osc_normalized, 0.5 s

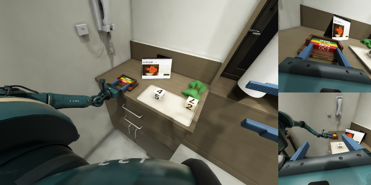R 358 -120 279, 16 98 -7, 97 -14 18, 110. L 546 384 28, 99 -16 -5, -16 -99 0, 74. Base. Head 27 43. Camera 104 37 455, 66 33 -68, 45 -89 0

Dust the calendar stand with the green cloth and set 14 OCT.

[0.000, 0.000, 0.000, 0.000, 0.000, 0.000, -1.00, 0.000, 0.002, 0.031, 0.000, 0.000, 0.000, -0.34, 0.000, 0.000, 0.000, 0.000, 0.000]
